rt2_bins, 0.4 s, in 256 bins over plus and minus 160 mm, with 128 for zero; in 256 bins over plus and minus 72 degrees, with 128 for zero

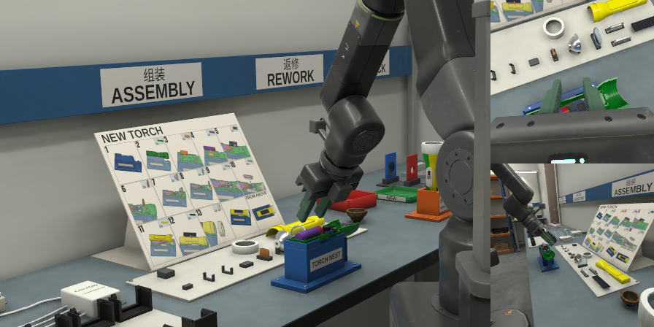R 456 249 914, 50 37 -78, 63 -78 4, 32. Base. Camera -919 222 1240, 98 11 -16, 10 -99 -4

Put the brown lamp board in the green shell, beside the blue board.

0 136 143 119 127 127 107 181 128 128 128
